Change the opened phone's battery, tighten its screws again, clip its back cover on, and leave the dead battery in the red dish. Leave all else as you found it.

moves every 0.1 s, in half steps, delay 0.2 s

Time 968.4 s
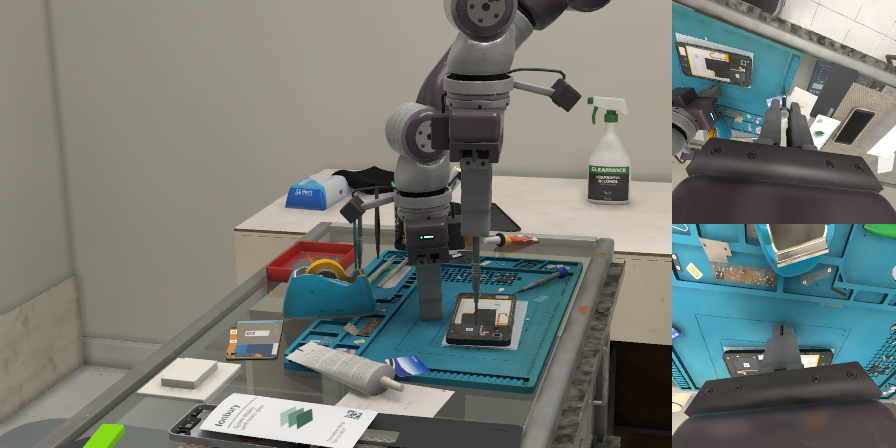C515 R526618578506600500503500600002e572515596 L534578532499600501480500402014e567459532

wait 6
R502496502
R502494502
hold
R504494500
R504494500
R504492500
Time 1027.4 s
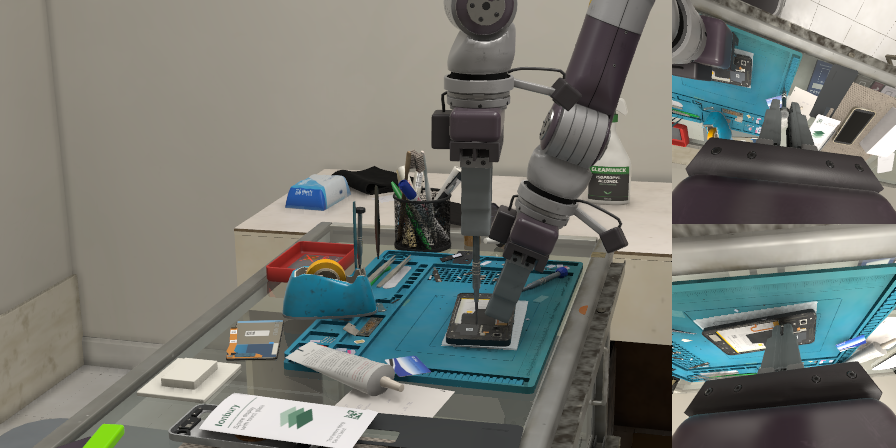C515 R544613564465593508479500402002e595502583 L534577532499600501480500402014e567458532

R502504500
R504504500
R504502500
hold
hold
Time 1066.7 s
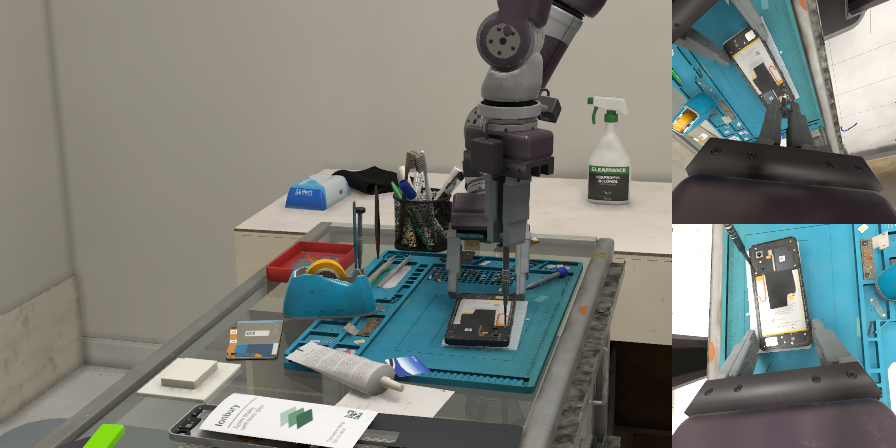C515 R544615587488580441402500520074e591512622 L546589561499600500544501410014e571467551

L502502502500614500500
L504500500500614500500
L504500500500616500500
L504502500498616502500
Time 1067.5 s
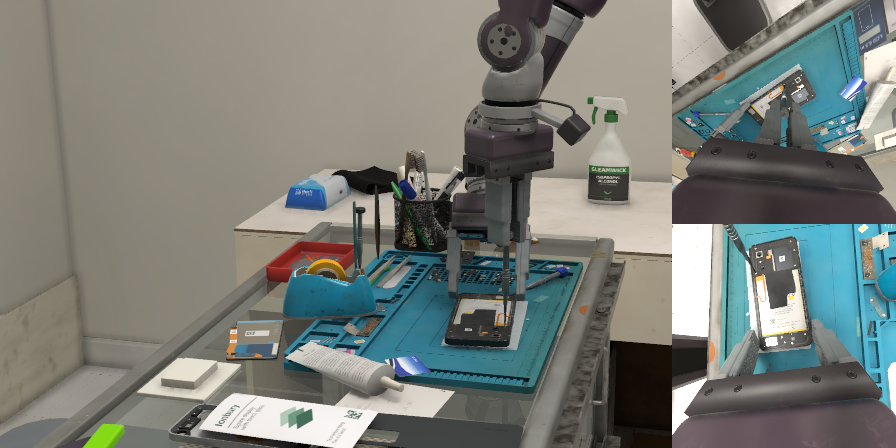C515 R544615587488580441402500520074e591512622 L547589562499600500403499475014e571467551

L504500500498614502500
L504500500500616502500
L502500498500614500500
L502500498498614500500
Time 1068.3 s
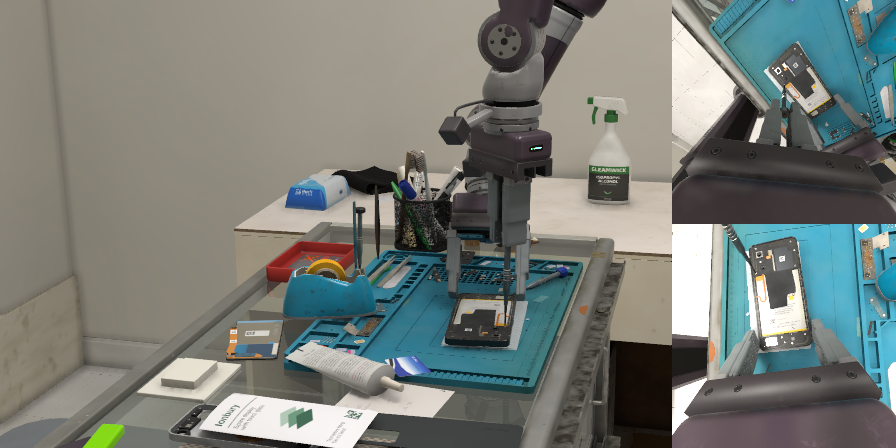C515 R544615587488580441402500520074e591512622 L547589562499600500479500598014e572467552

L502492500502458500500
L502496500502412500500
L502498500500390500500
L502498500500386500500
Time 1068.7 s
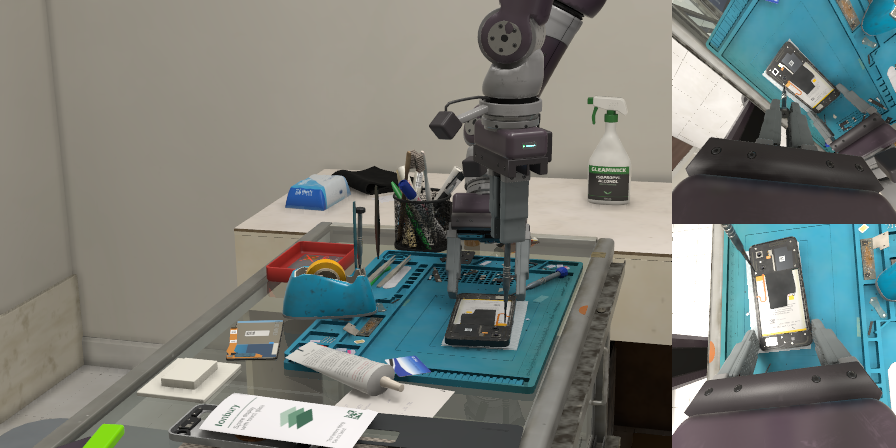C515 R544615587488580441402500520074e591512622 L547589562499600501445499584014e572467551

L502498502502386500500
L502498500502386500500
L500498500502386498500
L500498500502384498500
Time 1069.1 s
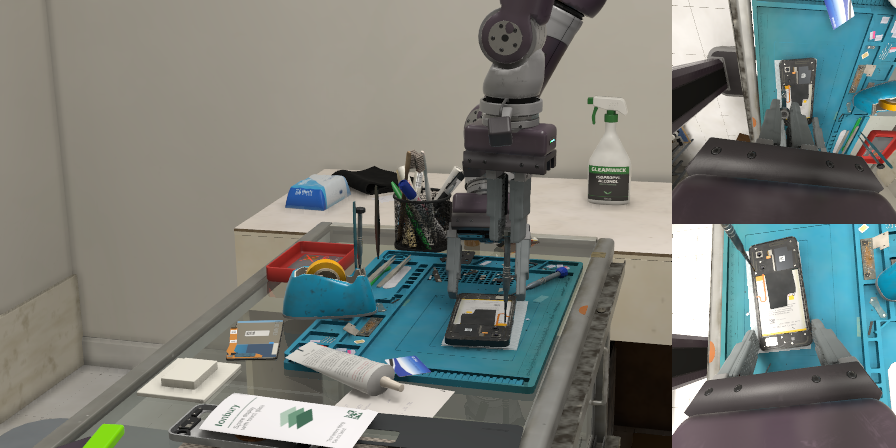C515 R544615587488580441402501520074e591512622 L547588562499600501403499526014e572467551

L502500500500384498500
L502500500500386500500
L502498500502386500500
L502498500502386500500
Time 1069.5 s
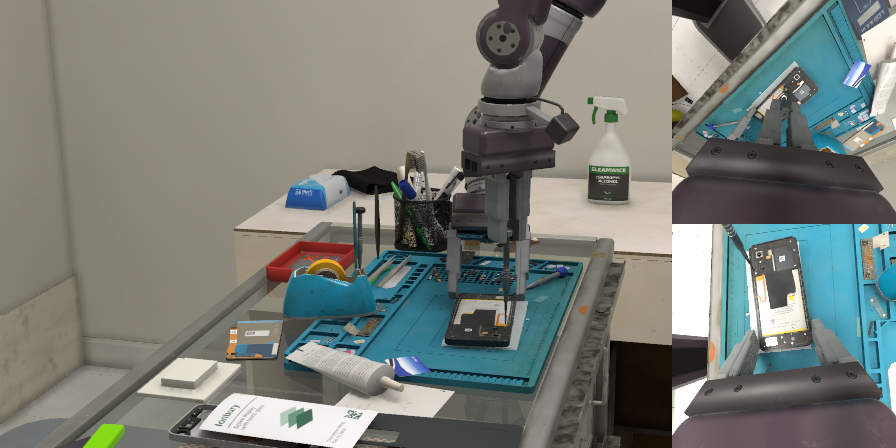C515 R544615587488580441402501520074e591512622 L547589562499600500416499446014e572467551

L502498498502386498500
L502498498502384498500
L502498498502384500500
L504498500502384500500
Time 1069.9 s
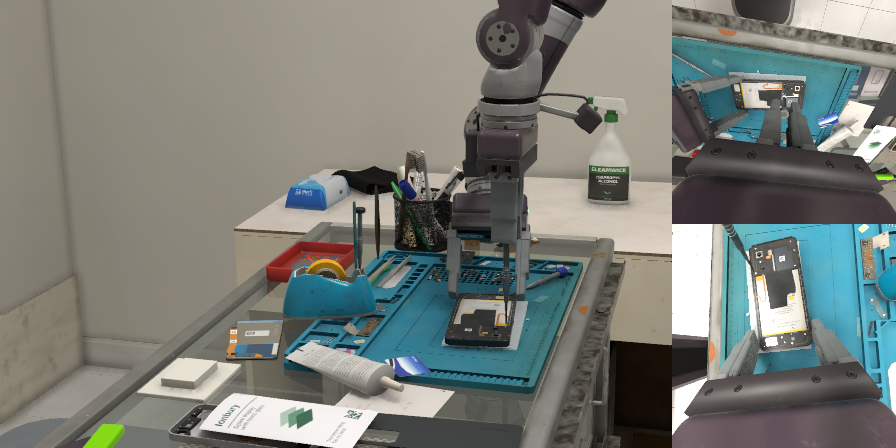C515 R544615587488580441402500520074e591512622 L546589562500600501483501401014e572467551

L504498500502384500500
L502498500502386500500
L502498498502386498500
L502498498502386498500
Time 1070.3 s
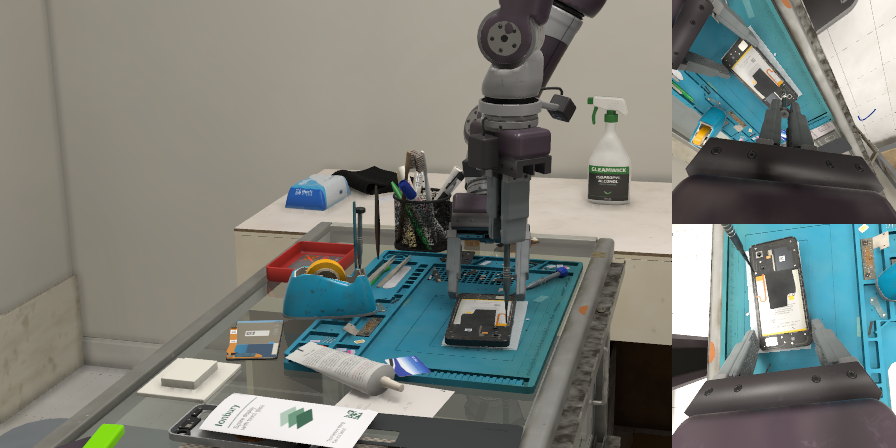C515 R544615587488580441402500520074e591512622 L547589561499600501562501422014e572467551

L504498500500384500500
L504498500500384500500
L504498500502384500500
L504498500502384500500
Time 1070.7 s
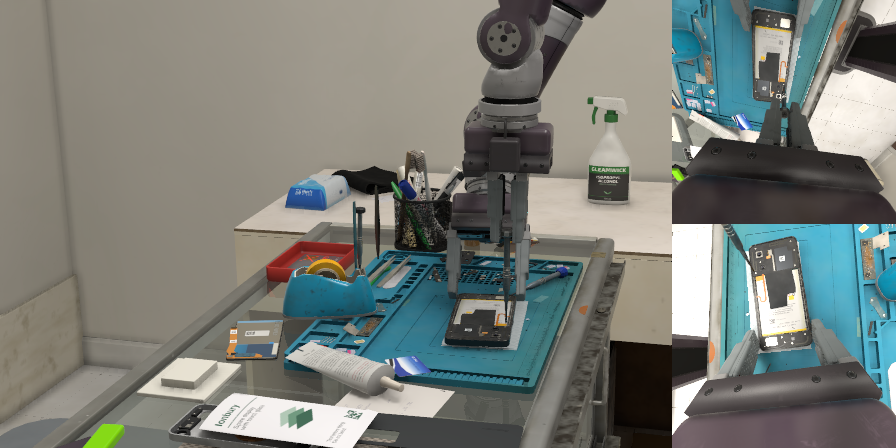C515 R544615587488580441402500520074e591512622 L547588561499600500600501493014e572467551

L504498500500386500500
L502498500500394500500
L502500502502430500500
hold
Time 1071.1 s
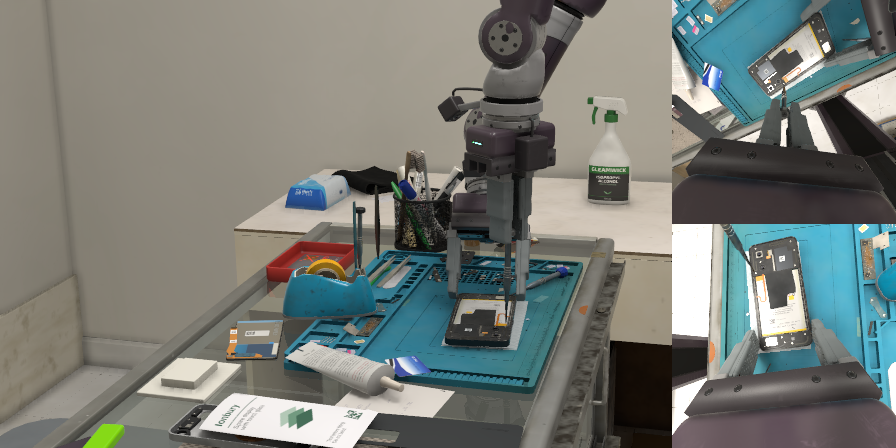C515 R544615587488580441402500520074e591512622 L547588561499600500574500568014e572467551

L502500500500496500500
hold
hold
hold
L504498498
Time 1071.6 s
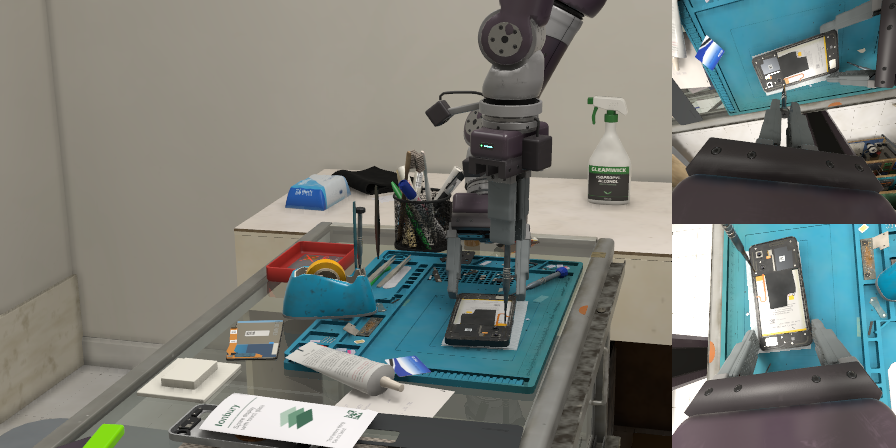C515 R544615587488580441402500520074e591512622 L547589561499600501565500576014e572467551

L502500498500498500500
L502502498
hold
L502500500
hold
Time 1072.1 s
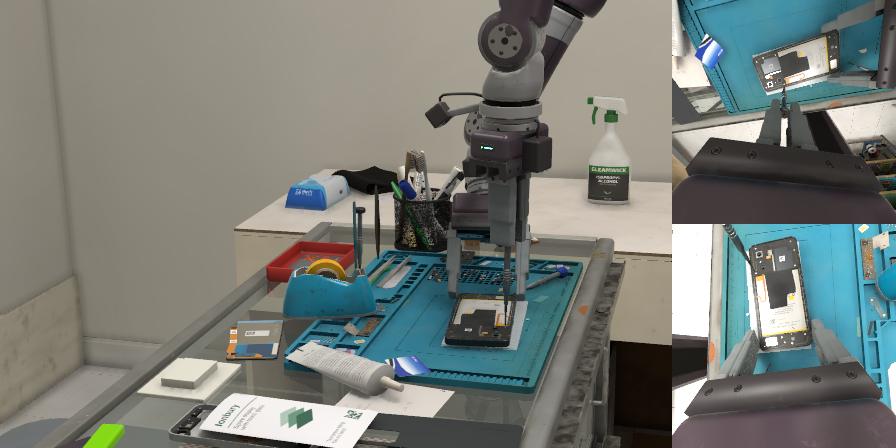C515 R544615587488580441402500520074e591512622 L547589561499600501564500577014e572467551

hold
L502500500
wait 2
L502502500
L502502500500508500500
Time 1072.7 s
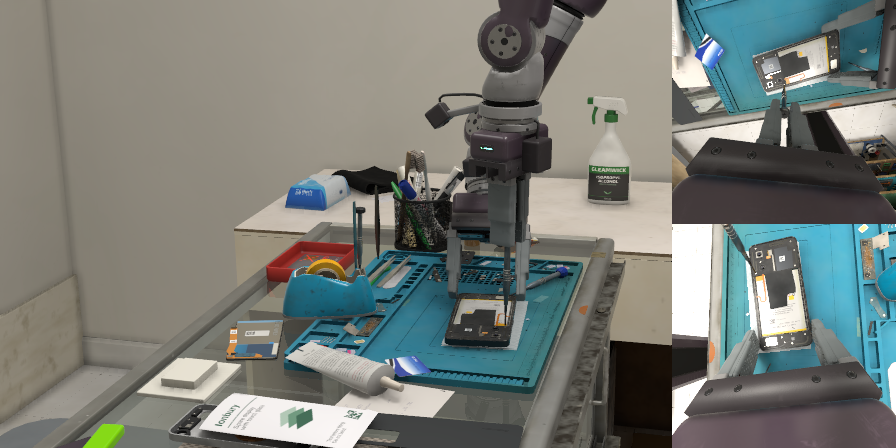C515 R544615587488580441402500520074e591512622 L547589561499600501564500577014e572467551

L502502500500546502500
L502502500500588502500
L502502500498612500500
L502502500498616500500
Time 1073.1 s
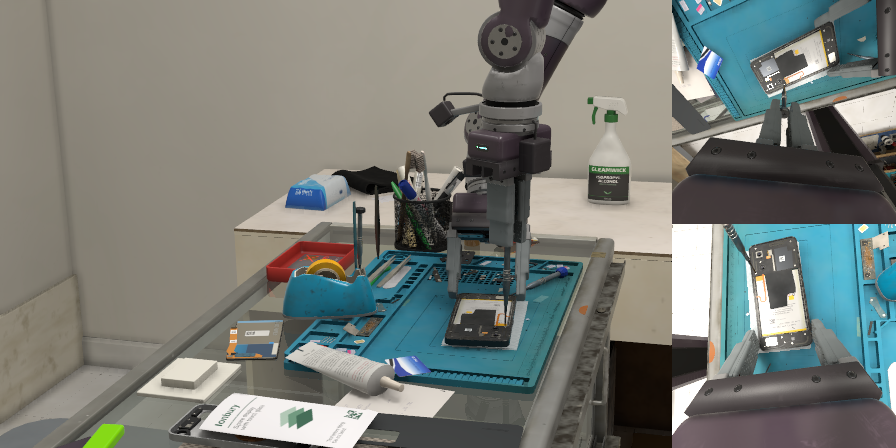C515 R544615587488580441402500520074e591512622 L547589561499600501585501553014e572467551

L502502500498616500500
L502502498500616500500
L502502500500616500500
L502502500498618500500
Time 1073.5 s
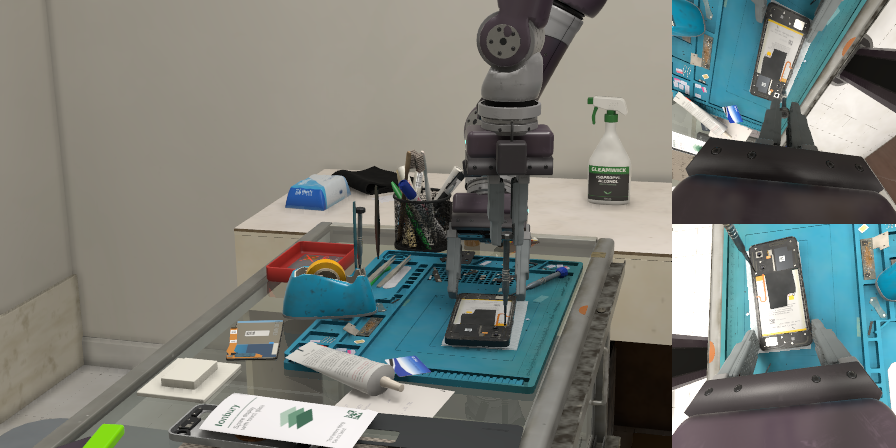C515 R544615587488580441402500520074e591512622 L546589561499600501596501473014e571468551

L502502500498616502500
L502502500498616502500
L502502500498618502500
L502502500498616500500
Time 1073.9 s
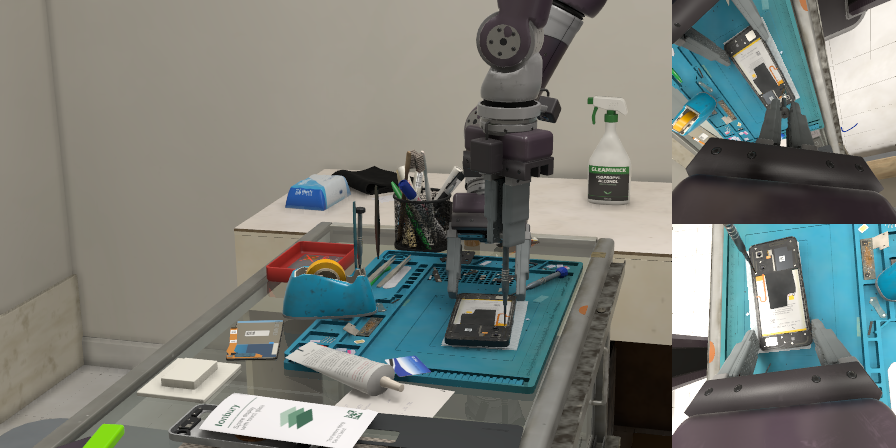C515 R544615587488580441402500520074e591512622 L546589561499600501544501410014e572468551

L504502500498616500500
L504502500498616502500
L504502500498618502500
L504502500498616502500
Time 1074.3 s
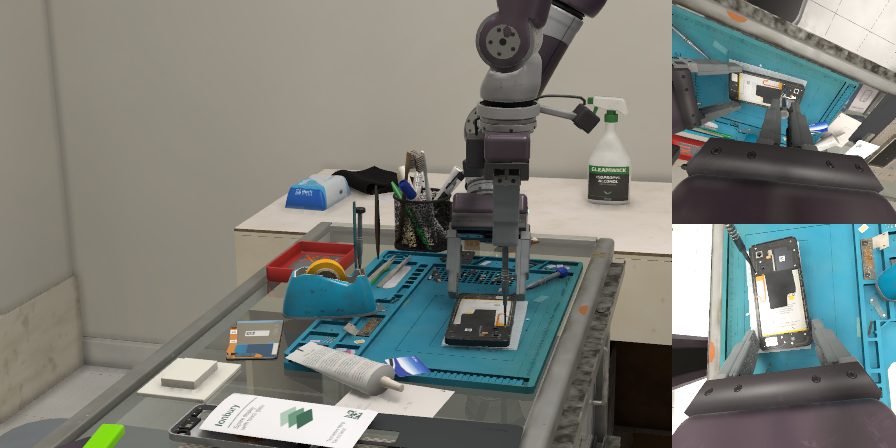C515 R544615587488580441402500520074e591512622 L546589562499600501464501407014e572468551

L504502500498616502500
L504502498498616502500
L502502498498618500500
L502502498496616502500
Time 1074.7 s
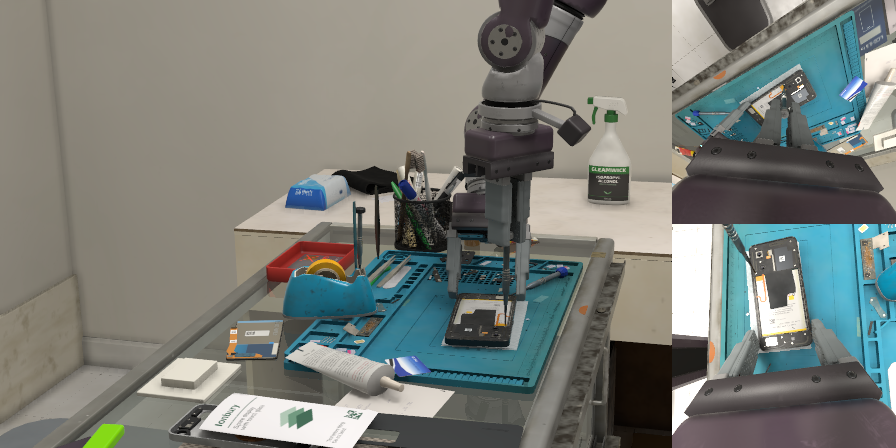C515 R544615587488580441402500520074e591512622 L547589562499600501406499465014e572468551

L502502498498616502500
L504502498498616502500
L502502498498616502500
L502502500498618502500
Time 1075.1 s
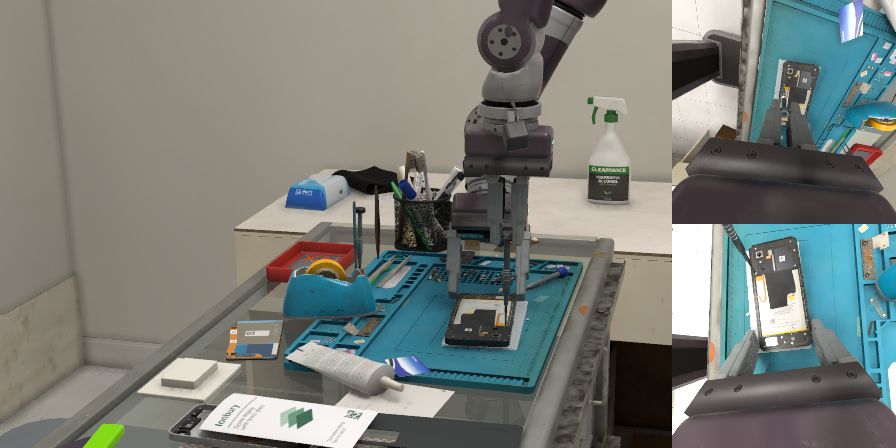C515 R544615587488580441402500520074e591512622 L547589562499600501411499545014e572468551

L502502500498618502500
L502500498498610502500
L502496498500570500500
L502492500500520500500
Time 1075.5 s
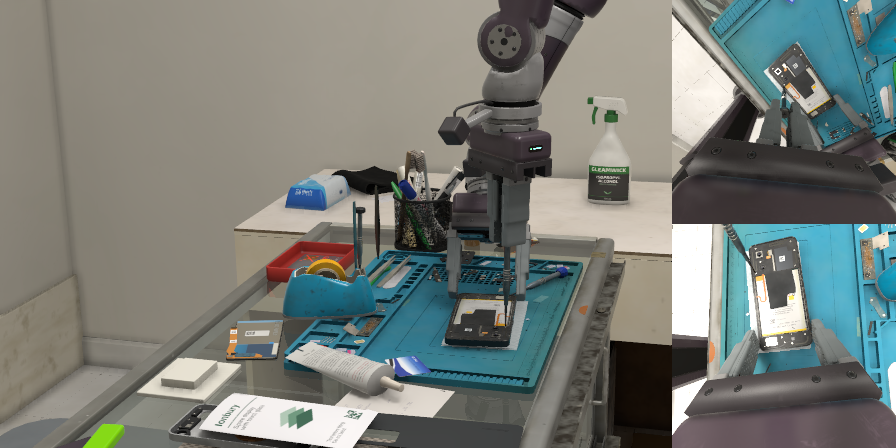C515 R544615587488580441402500520074e591512622 L547589562499600500473499596014e572468551

L502492500500458500500
L504496500500412500500
L502498500500390500500
L502498502502386500500
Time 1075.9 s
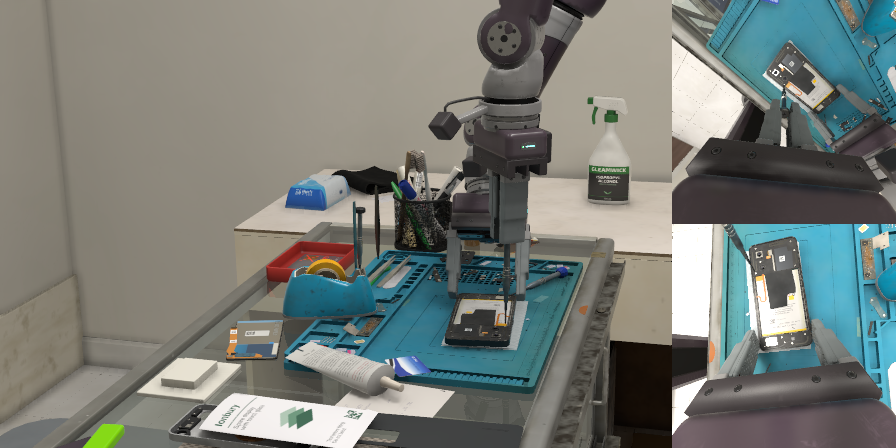C515 R544615587488580441402500520074e591512622 L547589561499600501454499589014e573467551

L502498502502386500500
L502498500502384498500
L502498500502384498500
L502498500500386500500
